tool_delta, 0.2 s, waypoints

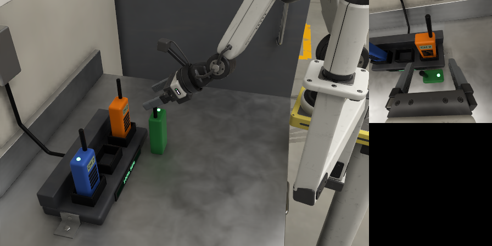R -75 508 766, -82 54 18, 21 0 98, 68. Camera 674, 0 61 79, 100 0 0

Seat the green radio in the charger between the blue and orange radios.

R472500519500500501500
